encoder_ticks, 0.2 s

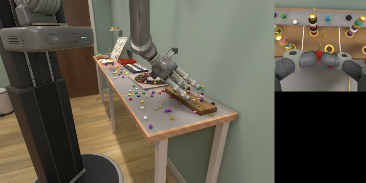R joints -19 51 12 129 -1 -46 89, 493 338 890, 44 53 -73, 77 -64 -1, 5, tips 0 -18 158, 30 111 168, 0 11 160, -30 111 168. Torso joints 878. Base. Camera 693 -368 1138, -49 79 -36, 86 52 -3
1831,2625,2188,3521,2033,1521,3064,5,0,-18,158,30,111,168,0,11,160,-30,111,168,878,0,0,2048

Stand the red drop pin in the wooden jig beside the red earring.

1778,2700,2172,3496,2230,1320,3077,0,0,-15,157,30,117,163,0,7,158,-30,117,163,877,0,0,2048
